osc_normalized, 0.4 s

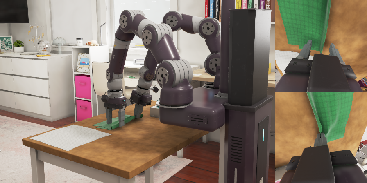R 442 -84 26, 28 0 -96, 96 -1 28, 2. L 445 80 28, 1 0 -100, -100 1 -1, 62. Base. Camera -534 1233 465, 58 -79 -19, -81 -59 -2

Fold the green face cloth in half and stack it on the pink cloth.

[0.000, 0.000, 0.000, 0.000, 0.000, 0.000, 1.00, -0.001, 0.000, -0.043, -0.002, 0.004, -0.001, -0.33, 0.000, 0.000, 0.000]
